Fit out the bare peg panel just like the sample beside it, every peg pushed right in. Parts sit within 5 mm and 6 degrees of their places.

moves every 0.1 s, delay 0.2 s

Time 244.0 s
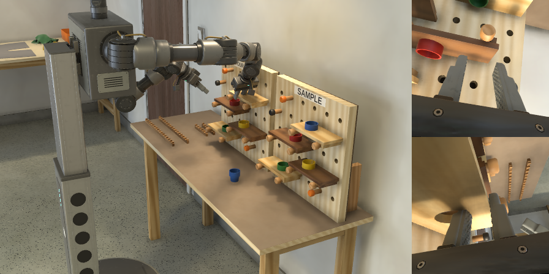C522 R535685827477581554410502457023e515611739 L499687859565570531457500590034e403693848

hold
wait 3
R501500500500500500516
hold
hold
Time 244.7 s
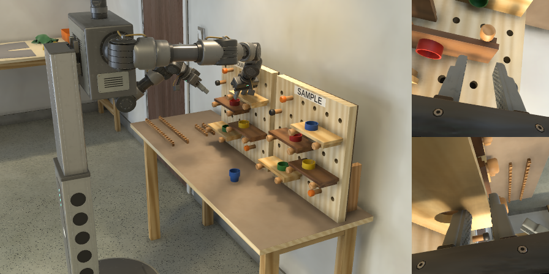C522 R535685827477581554410502457023e515611738 L499687859564570531457500590034e403693848

hold
hold
hold
hold
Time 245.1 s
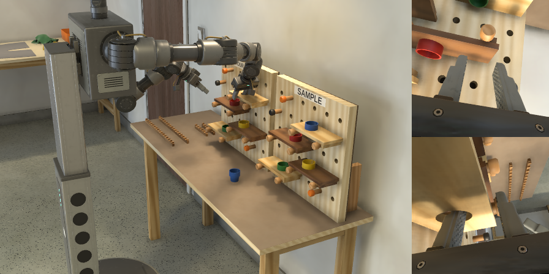C522 R535685827477581554410502457039e515611739 L499687859564570531457500590034e403693848

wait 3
R500498498
R502491494
R504483489
R505475481500501500500
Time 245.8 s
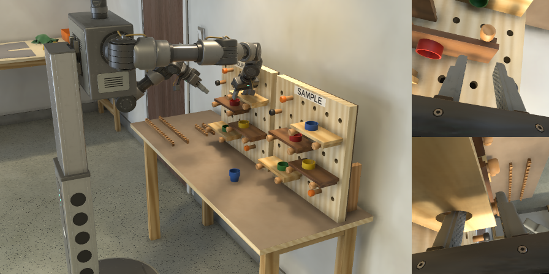C522 R535684826477581554410502457039e516611737 L499687859564570531457500590034e403693848

R503472473501503501533
R494477465502506501500
R483487459503510502500
R471499454504514502500
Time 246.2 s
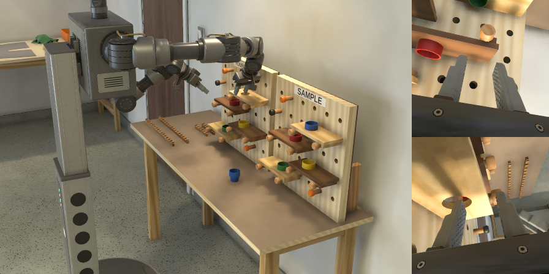C522 R537675818478581555409502460039e520606723 L499687859565570531457500590034e403693848

R466510451505518502500e500525420
R468524453506520502500
R475537458507520502500
R486551466507520502500
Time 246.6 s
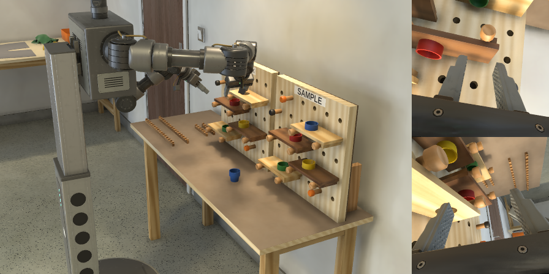C522 R526675800489577563402503480072e521615693 L499687859564570531457500590034e403692849

R497559473506519501500
R503564477506518501500e477547471
R505565478506518500500e475546475
R505564478506519499500e473546480
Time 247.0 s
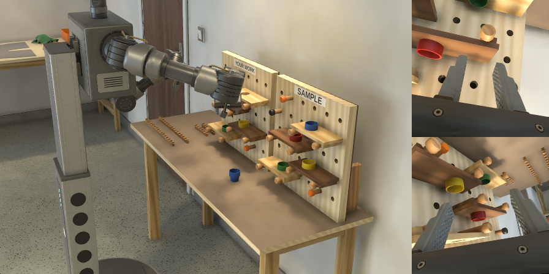C522 R521696787506571570400501508072e512634676 L499687859564570531457500590034e403692849

R504565478506519498500
R504565480506519498500
R503565482505518498500
R502559486505516498500e470543506
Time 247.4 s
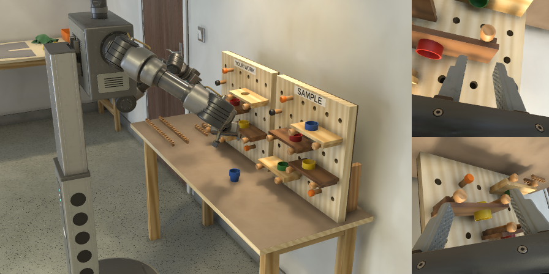C522 R523721778525565572406500533072e501653669 L499687859564570531457500590034e403693848

R501551489504514497500e473537510
R500538493503511498500e479528511
R499525497502507498500
R500512500
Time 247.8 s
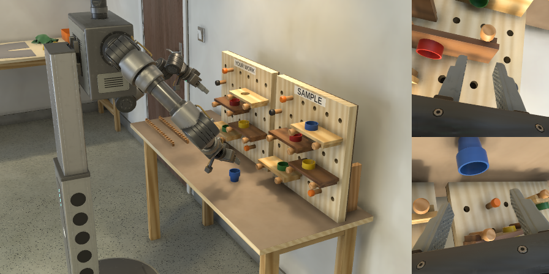C522 R524744772541560568415500552072e490668672 L499687859564570531456500590034e403693848

R500505501501501499500
hold
hold
hold
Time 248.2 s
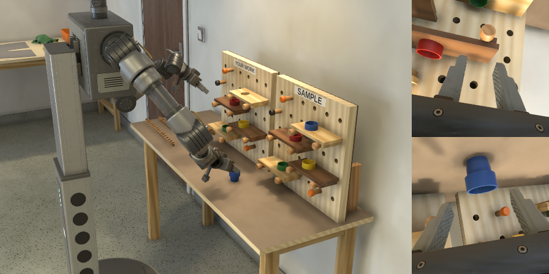C522 R524748771545559567417500556072e488670673 L499687859564570531457500590034e403693848

hold
R503505507
R508511514
R511516519
R513517520
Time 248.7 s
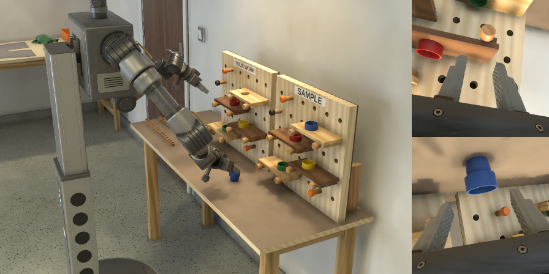C522 R525750773545558567417500556072e488672677 L499687859565570531457500590034e403693848

R511516519
R510513515499501500471
R506508509
hold
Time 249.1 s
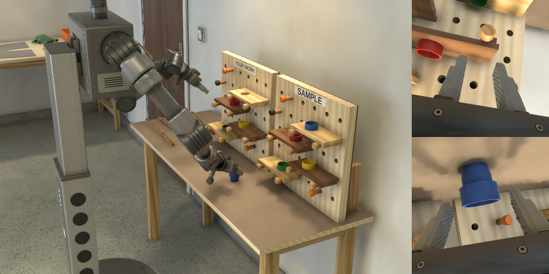C522 R529756781545559567417500556072e487676687 L499687859564570531456500590034e403693848

hold
R500500500
hold
R500500500500500500492
hold
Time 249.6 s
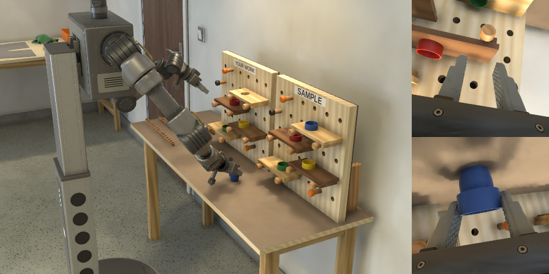C522 R531757782546559567418500557049e487676689 L499687859564570531457500590034e403693848

R500499500
R500491500
R500480500e510489490
R501468503
R501458508500502500500
R499450517501505500500
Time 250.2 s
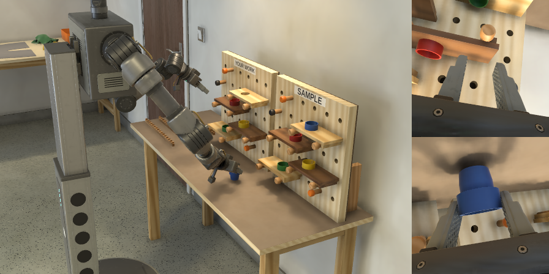C522 R531753783546559566418500557049e490673685 L499687859564570531457500590034e403693848

R497443524501508500500e512489502
R496439529501510500500e512490511
R495437530500511499500e512491517
R495437529500511499500e511493522
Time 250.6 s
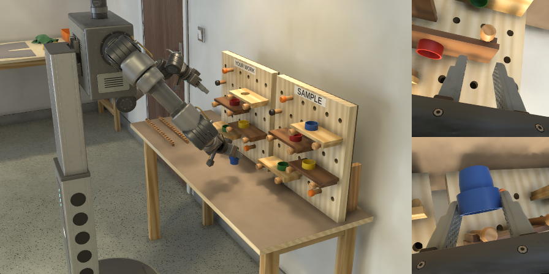C522 R530732789551559563422500563049e495668685 L499687859564570531457500590034e403693848

R494437529500510499500e511495527
R495437529501510500500e509496532
R495438529501511500500
R495438528500511499500
